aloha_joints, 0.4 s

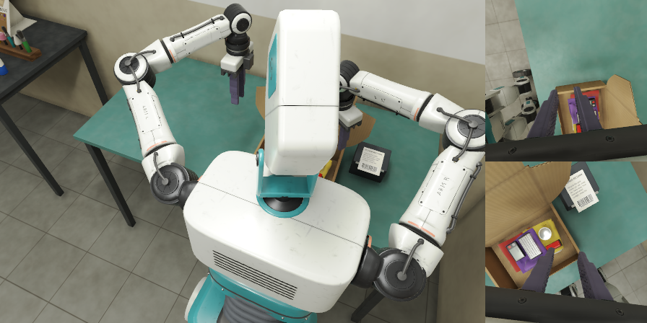R joints 119 13 -105 89 -72 87 -71, 477 -48 255, 15 -11 -98, -61 -79 0, 44. L joints 120 49 -100 89 110 -103 -48, 472 286 311, -1 0 -100, 100 2 -1, 30. Torso joints 366. Base. Camera -290 -77 1018, 58 26 -77, 42 -91 1
[2.092, 0.850, -1.746, 1.551, 1.916, -1.804, -0.845, 0.23, 2.073, 0.235, -1.835, 1.552, -1.256, 1.517, -1.245, 0.34, 0.366, 0.000, 0.000, 0.000]

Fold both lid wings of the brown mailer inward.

[2.037, 0.658, -1.773, 1.233, 1.889, -1.773, -0.978, 0.26, 2.077, 0.282, -1.846, 1.291, -1.186, 1.624, -1.260, 0.31, 0.367, 0.000, 0.000, 0.000]
